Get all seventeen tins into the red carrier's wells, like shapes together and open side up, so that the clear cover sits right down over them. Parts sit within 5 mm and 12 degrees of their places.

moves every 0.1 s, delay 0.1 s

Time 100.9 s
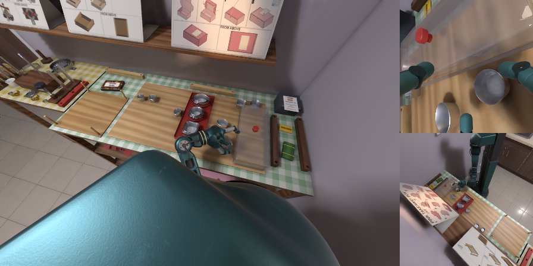C559 R536641326571565526438576478091t500446652i547527652m453527652e504646252 E549559

R502500499500501500500
hold
hold
R499506501t500506500i495497500m505497500
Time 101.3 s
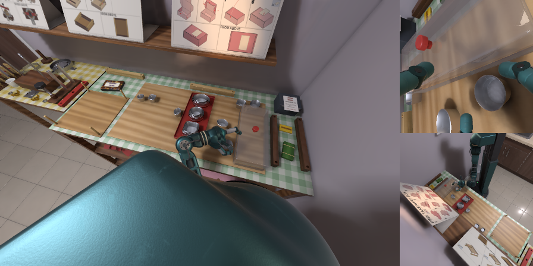C559 R537641325573564524439576480091t500446652i547527652m453527652e504646252 E549559

R499512501t500511500i490494500m510494500
R500514501t500512500i489494500m511494500
R500513500t500512500i490494500m510494500
R500510500t500502500i498499500m502499500
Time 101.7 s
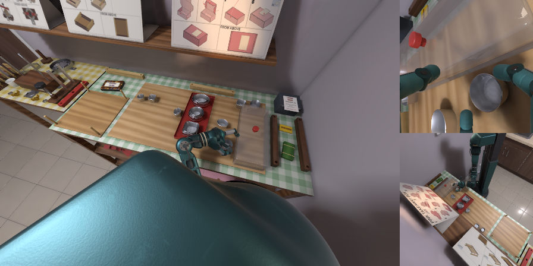C559 R537645326573564524439577480073t500456652i539522652m461522652e505646251 E549559

R500506500t500505499i493496499m507496499
R500503500t500510498i488493497m512493497
Rt500512497i485491496m515491496
hold
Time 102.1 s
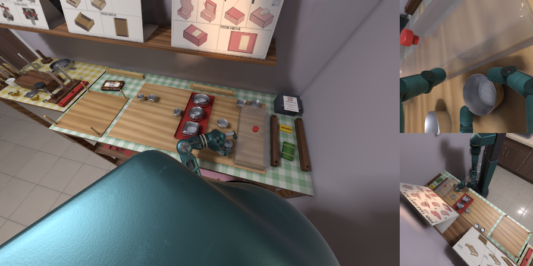C559 R537648326573564524439577480058t500464652i533519652m467519652e505646250 E549559

Rt500503499i488493496m512493497
Rt500493503i499499501m502499501
R500498501i498499501
R498493503
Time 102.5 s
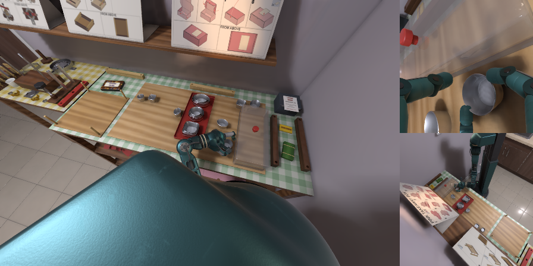C559 R537648326573564524439576480054t500470650i533519652m467519652e505646250 E549559

R494488507
R487486516i496498499m504498500
R480487526i495497499
R473487533m505497499
